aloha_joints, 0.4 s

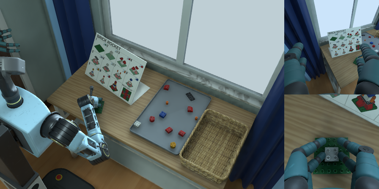R joints 16 20 -47 110 8 -69 118, 486 -24 44, 58 26 -77, 42 -91 0, 22, tips 19 -19 131, 19 19 131, -19 21 132, -19 -21 132. L joints 1 42 69 143 98 -93 88, 346 341 462, 87 -40 -27, -43 -90 -6, 112, tips 19 66 131, 19 -66 131, -19 -66 131, -19 66 131. Torso joints 722. Base. Camera -340 -867 1467, 55 34 -76, 52 -85 0
[0.025, 0.731, 1.198, 2.504, 1.718, -1.615, 1.541, 1.00, 0.019, 0.066, 0.131, 0.019, -0.066, 0.131, -0.019, -0.066, 0.131, -0.019, 0.066, 0.131, 0.276, 0.352, -0.816, 1.917, 0.134, -1.210, 2.063, 0.19, 0.019, -0.019, 0.131, 0.019, 0.019, 0.131, -0.019, 0.021, 0.132, -0.019, -0.021, 0.132, 0.722, 0.000, 0.000, 0.000]

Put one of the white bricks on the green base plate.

[0.024, 0.732, 1.195, 2.502, 1.716, -1.613, 1.540, 1.00, 0.019, 0.066, 0.131, 0.019, -0.066, 0.131, -0.019, -0.066, 0.131, -0.019, 0.066, 0.131, 0.274, 0.351, -0.817, 1.910, 0.132, -1.203, 2.063, 0.22, 0.019, -0.024, 0.131, 0.019, 0.024, 0.131, -0.019, 0.012, 0.126, -0.019, -0.012, 0.126, 0.722, 0.000, 0.000, 0.000]
